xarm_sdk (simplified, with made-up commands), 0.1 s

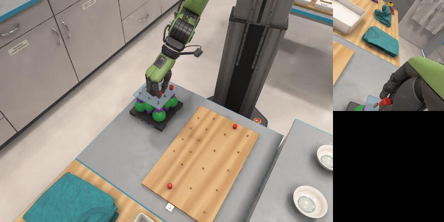R 485 -298 156, 4 -3 -100, 87 -49 5, 10, tips 16 33 125, 24 58 126, 7 58 125, -10 41 63. Base. Camera 1075 -87 843, -59 -19 -79, -30 96 0
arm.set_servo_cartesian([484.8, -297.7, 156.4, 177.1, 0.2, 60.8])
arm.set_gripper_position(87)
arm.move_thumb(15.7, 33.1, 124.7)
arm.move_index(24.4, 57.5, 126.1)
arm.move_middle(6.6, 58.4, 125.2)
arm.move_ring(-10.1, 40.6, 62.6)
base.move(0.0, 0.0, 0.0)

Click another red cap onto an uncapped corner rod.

arm.set_servo_cartesian([439.2, -328.0, 162.3, 177.0, 1.6, 52.8])
arm.set_gripper_position(0)
arm.move_thumb(16.7, 36.9, 123.8)
arm.move_index(23.9, 55.1, 125.4)
arm.move_middle(6.5, 57.3, 124.7)
arm.move_ring(-10.2, 40.6, 63.2)
